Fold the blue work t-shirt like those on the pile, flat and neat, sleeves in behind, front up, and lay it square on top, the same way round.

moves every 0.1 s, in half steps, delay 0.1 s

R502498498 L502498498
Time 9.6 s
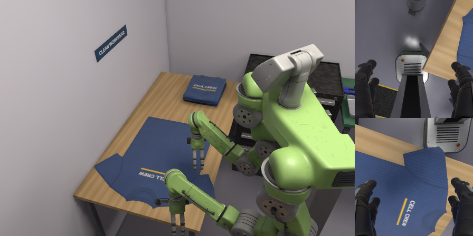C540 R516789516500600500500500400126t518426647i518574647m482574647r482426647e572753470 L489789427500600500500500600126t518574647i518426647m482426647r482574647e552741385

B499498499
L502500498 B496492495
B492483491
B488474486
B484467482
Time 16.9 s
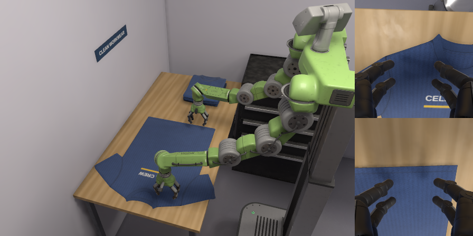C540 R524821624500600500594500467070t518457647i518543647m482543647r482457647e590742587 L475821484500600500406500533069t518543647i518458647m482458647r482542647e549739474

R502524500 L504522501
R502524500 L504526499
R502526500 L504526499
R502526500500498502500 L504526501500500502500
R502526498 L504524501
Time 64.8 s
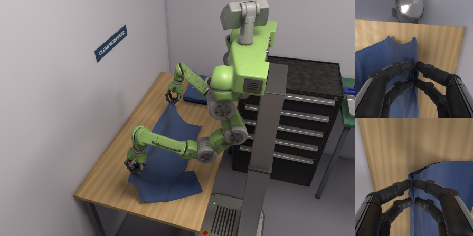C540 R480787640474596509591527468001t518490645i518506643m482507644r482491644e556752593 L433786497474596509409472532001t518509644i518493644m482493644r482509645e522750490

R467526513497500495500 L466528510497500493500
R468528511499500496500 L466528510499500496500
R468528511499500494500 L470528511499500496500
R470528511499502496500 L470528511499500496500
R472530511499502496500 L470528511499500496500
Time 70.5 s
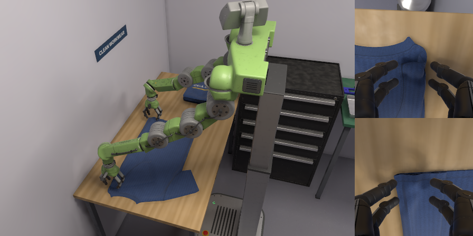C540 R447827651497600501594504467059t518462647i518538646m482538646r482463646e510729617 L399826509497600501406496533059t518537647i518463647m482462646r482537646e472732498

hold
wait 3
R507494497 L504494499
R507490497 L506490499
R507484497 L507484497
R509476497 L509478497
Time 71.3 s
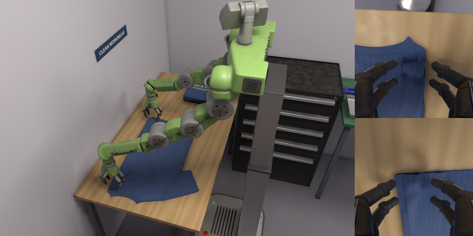C540 R447825651497600501594504467060t518462647i518538646m482538646r482463646e511730616 L399825508497600501406496533059t518538647i518463647m482462646r482537646e473733498

R511474496500502500500 L509474497
R509474495 L509474497
R507474495e509508495 L509474497
R507474497e507510495 L509476497
R509476497 L507476497
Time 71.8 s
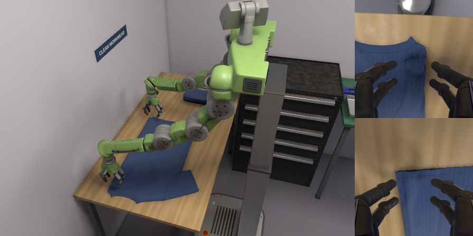C540 R448818650496600501594504466060t518462647i518538646m482538646r482463646e516735613 L401819508496600501406496533059t518538647i518463647m482462646r482537646e477736497

R509474497 L506474499
R507478497 L506476499
R507482497 L506482499498500500500
R504488499 L504490499
hold
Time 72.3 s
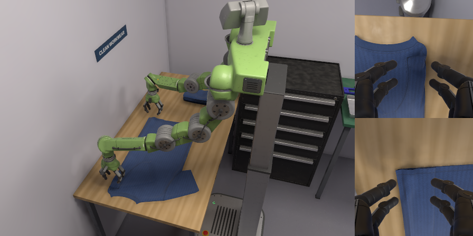C540 R449814650496600501594504466060t518462647i518538646m482538646r482463646e518736612 L401814508496600501406496533059t518538647i518463647m482462646r482537646e479736497

L502498498
hold
hold
hold
hold
R505498497
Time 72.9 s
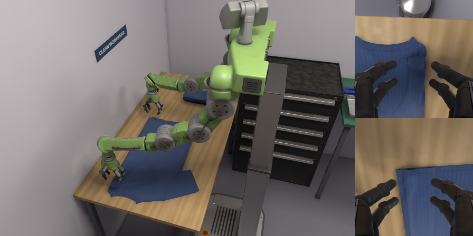C540 R449814650497600501594504466060t518462647i518538646m482538646r482463646e518736612 L401814508497600501406497533059t518538647i518463647m482462646r482537646e479736497

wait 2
R502496500
hold
R504498499t500503500i500497500m500497500r500503500 L504498499t500497500i500503500m500503500r500497500
R509498497t500505500i500495500m500495500r500505500 L512498500t500495500i500505500m500505500r500495500
R515498495 L520498499t500495500
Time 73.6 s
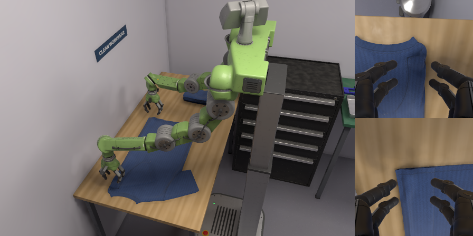C540 R450814650497600501594504466056t518464647i518536647m482536646r482464646e519737612 L402814508497600501406497533055t518535647i518464647m482464646r482536646e480737497

R521498494498500498500t500505500i500495500m500495500r500505500 L531498497500500498500t500495500i500505500m500505500r500495500
R528500491t500501500i500499500m500499500r500501500 L541498499t500496499i500505499m500505499r500495499
R534500490t500509498i500487497m500487497r500513497 L549498498t500486497i500519496m500519496r500481496
R539502488500500498500t500502500i500498500m500498500r500502500 L557500498t500498500i500503500m500502500r500498500
R543502485t500507499i500491499m500491499r500509499 L567500498500500498500t500502501i500498501r500502501
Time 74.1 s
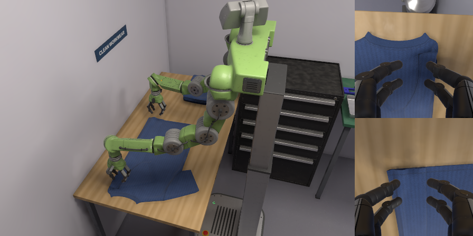C540 R457814648498600501594502466038t518472646i518526645m482526645r482474645e525742609 L413814507497600501406497533029t518524645i518478645m482478645r482522645e492743496

R547504484498498498500t500498501i500504502m500504502r500496502 L574500497i500492502r500508502
R551504485499498496500i500503501m500503501 L574500497
R549504484499500496500 L574502497498500498500
R549506484 L574502497
R549506484498500498500r500499500 L574502497501500496500
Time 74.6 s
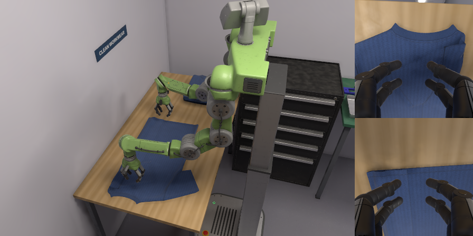C540 R470815644500600500594500467043t518471647i518529647m482530647r482471647e536748604 L433814507498600500406498533043t518530647i518471647m482471646r482530646e511750494

R549506484499500496500 L574504497501500496500
R547506484499500496500 L574504495
R548506482 L574502495
R549506484498498498500 L574502495
R549508484499500496500 L572504496498500498500
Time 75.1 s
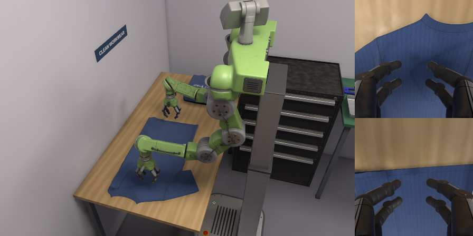C540 R483817639502600499595497467043t518471647i518530647m482530647r482470647e547752598 L453814506499600501406499533043t518530647i518471647m482471646r482530646e530753491

R547508484499500496500 L574506497
R547510484 L574506495500500498500
R547510484498500498500 L572508494
R550510482 L572510494
R549510484 L574512493500500498500
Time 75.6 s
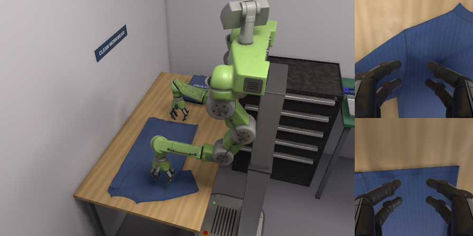C540 R497820635505600498594495467043t518471647i518530647m482530647r482470647e557754592 L473816505500600500406499533043t518530647i518471647m482471646r482530646e548753487

R547510484500500498500 L572514492
R547512484499500496500 L572516494
R547512484 L572518494
R547512484 L570518494
R543512485500500498500e519500485 L564516493e555496477
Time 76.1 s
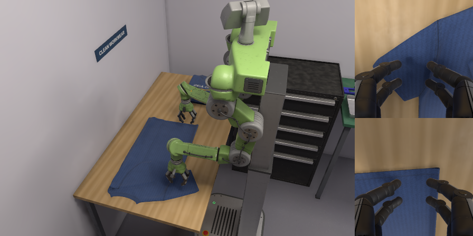C540 R509823631506600497594493467043t518471647i518530647m482530647r482470647e567756586 L492821503500600500406500533043t518530647i518471647m482471646r482530646e566750482

R539512486e512496492 L558516492e549498478
R532510489500500498500e512494492 L550514494e540496479
R526506490 L539512495
R519506493 L529508497
R513504496 L521506498
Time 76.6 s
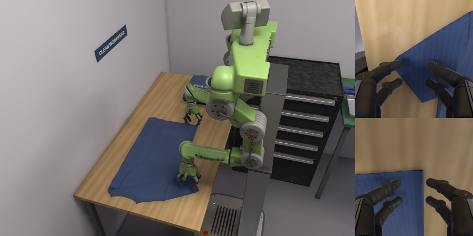C540 R518826628507600497594492467043t518471647i518530647m482530647r482470647e572755582 L505824502500600500406500533043t518530647i518471647m482471646r482530646e576749476

R509502497 L513504498
Re500510500
R500500500
hold
hold
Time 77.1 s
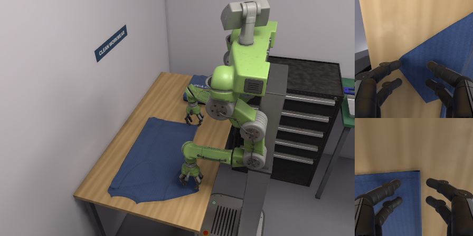C540 R519826628508600497594492467043t518471647i518530647m482530647r482470647e573755581 L506825502500600500406500533043t518530647i518471647m482471646r482530646e577748475

hold
R500500498 L498500500
R498502500 L498502502
L498502502
hold
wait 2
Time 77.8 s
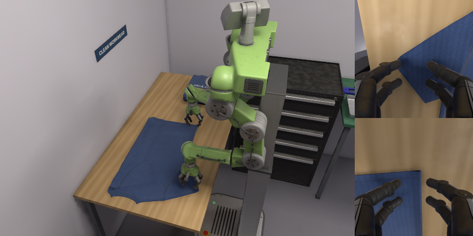C540 R518826628508600497594492467043t518471647i518530647m482530647r482470647e573755581 L506825502500600500406500533043t518530647i518471647m482471646r482530646e576748476

R498502500 L500504500
R496506499500500502500 L500510500
R496512501501500504500 L500514500
R494514501501500504500e502500498 L498518502e498514500
R492512501501500504500e502504498 L497518504e498510500
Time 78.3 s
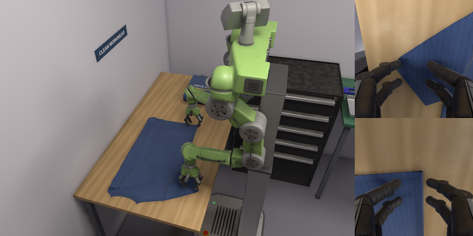C540 R517829628506600498594494467043t518471647i518530647m482530647r482470647e573756582 L505828502500600500406500533043t518530647i518471647m482471646r482530646e576750476

R494514501501498504500 L498518502
R494514501503500507500 L498518502
R494514501503500507500 L498518502
R496512501 L498514502
R496508501502500502500 L500510500
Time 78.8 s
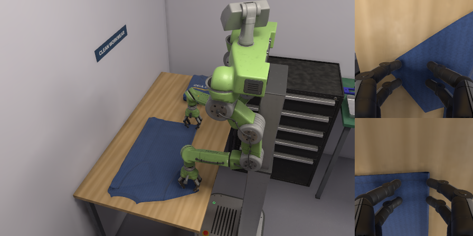C540 R515832629501600499595498468043t518471647i518530647m482530647r482470647e573757581 L505833503500600500406500533043t518530647i518471647m482471646r482530646e574752476

L500506500
R500502500500500502500
R502500500
hold
hold
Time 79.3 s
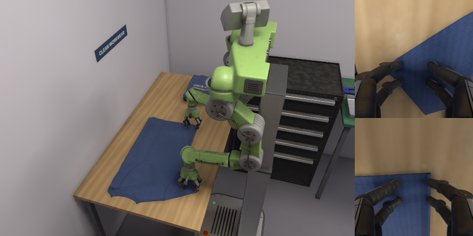C540 R515833629500600499595500468043t518471647i518530647m482530647r482470647e573758581 L505834503500600500406500533043t518530647i518471647m482471646r482530646e574752476

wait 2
R500502498 L500502500
R500506498 L500504500
R500506500 L502506500
hold
R500502500 L500504498
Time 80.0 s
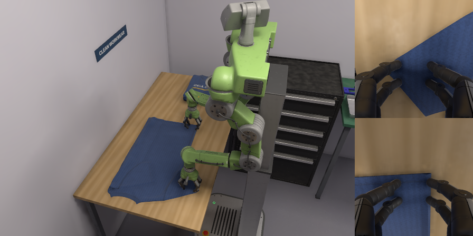C540 R515834629500600499595499468043t518471647i518530647m482530647r482470647e573758581 L505835503500600500406500533043t518530647i518471647m482471646r482530646e574752476

L500506498
hold
R500502500
R500504500
Li500499500
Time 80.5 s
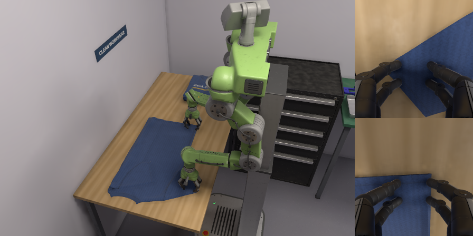C540 R515835629500600499595500468043t518471647i518530647m482530647r482470647e573758581 L505835503500600500406500533043t518530647i518470647m482470646r482530646e574752476

R500502498
Rt501499500 L500506498t501500499
Lm500499500
Lt501501500m500499501r500501501
R500502500
hold
Rt500499500
Li500499501r500502500
R500504500 L500504498
Lt499500500
Rt500502500i500495499m500495499r500504499 Lt499497499i500504499m500504499r500496499
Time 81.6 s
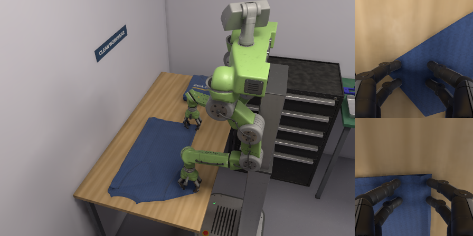C540 R515835629500600499595500468044t519470646i518530647m482530647r482470646e573758581 L505835503500600501406500533044t519530646i518470647m482470647r482530646e574752476

R498502500t500510498i500484496m500484496r500515496 L498506500t500489497i500516496m500516496r500484496
R496502499t500521493i500469489m500470489r500530489 L496504501t500479493i500530489m500531489r500469489
R496504501t500532486i500458478m500458478r500543478 L496504501t500469487i500542478m500543478r500457478
R496502501t500526489i500467483m500467483r500533483 L496502501t500473488i500535480m500536480r500464480
R496500501t500513497i500486495m500483494r500518494 L498502500t500485495i500518492m500521490r500478490
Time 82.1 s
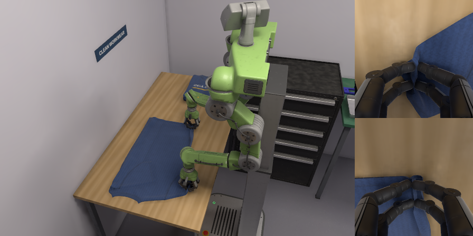C540 R514835629500600500595500468000t519490640i518504638m482507639r482495638e572758582 L504836503500600500406500533000t518511641i518495638m482493640r482508639e573753476

R496502499t500510498i500488497m500485496r500514496 L498504502t500488496i500516494m500518492r500481492
R498504500t500501500i500499501m500499501r500502501 L496506501t500497500i500504500m500506499r500493499
R498504502t500493503i500511505m500510505r500490505 L496506501t500511505i500484507m500486506r500514506
R496506501t500491503i500515506m500514505r500486505 L496506501t500513506i500481508m500484507r500516507
Rt499493504i500515506m500513505r500489504 L494506501t500506504i500495504m500496503r500504503
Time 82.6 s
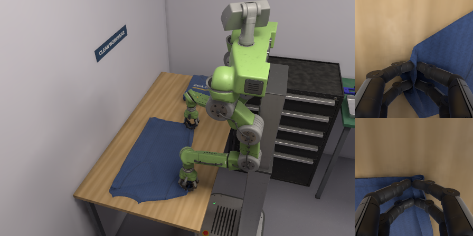C540 R513835630500600500595500468007t519487644i518509643m482510643r482489644e571758583 L502835504500600500406500533011t518514644i518487644m482487644r482514644e572753477

R496504499t499494504i500513505m500512505r500492503 L498508500t500497499i500508498m500507498r500492498
R496506499t500497501i500505502m500505502r500498501 L498508500t500487494i500522491m500521491r500478491
R496508499t500506498i500490497m500491497r500512496 L498506500t500479490i500530484m500530484r500470484
R498506500t500517492i500474488m500474488r500528487 L496502501t500475486i500534477m500535477r500465476
R498504500t500528485i500461476m500461476r500539475 Lt500474485i500535474m500537474r500463473
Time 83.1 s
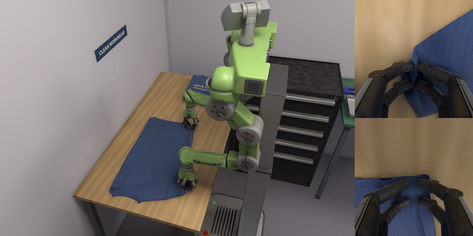C540 R512835630500600500595499468000t518490644i518506642m482507643r482494643e570758583 L501836504500600500406500533000t518510643i518494643m482492643r482508643e571754477

R498502502t500527483i500464474m500463473r500536473 L498502502i500536474
R496502501i500468476m500464474 L498504502500498500500t500474484i500536473m500537473r500462473
Rr500535474 L498504502
R496502499t500525484 L496502499500500500500
hold
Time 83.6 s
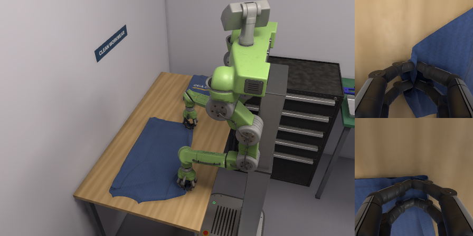C540 R511836630500600500595500468000t518493643i518502641m482505642r482495642e570758584 L501836504500600500405500532000t519509643i518494643m482492643r482508643e570754477

R498504502 L498504502
hold
Ri500468476r500536473
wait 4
R500500500
R500498500
R498492500
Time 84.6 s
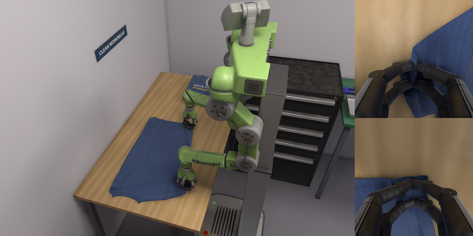C540 R511836630500600500595500468000t518493643i518502641m482505642r482496642e570758584 L500836504500600500405500532000t519509643i518494643m482492643r482508643e570754477

R498486500500500498500m500464473
R500484500
R502486498i500468477m500465474r500535474
R502486498t500513492i500482489m500478486r500521486
R502486498500500498500t500487502i500513503m500509501r500490501
